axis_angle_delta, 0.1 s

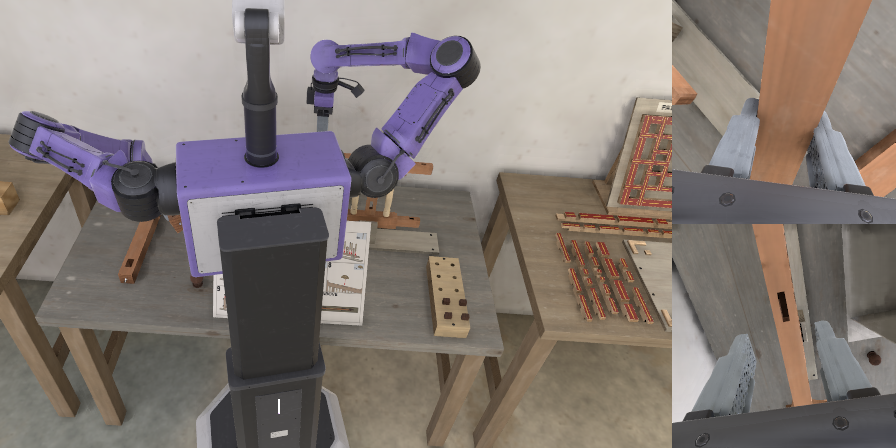R 393 -204 425, 1 0 -100, -97 26 -1, 50. L 423 227 143, -23 -41 -88, -34 88 -32, 40. Base. Camera -830 92 1276, 69 -20 -69, -22 -97 7

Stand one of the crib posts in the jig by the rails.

right position: 0.0 0.0 0.0
left position: 1.5 -1.2 1.7; rotation: -0.43 0.68 0.60 13.3; gripper: 0.0
base: 0.0 0.0 0.0
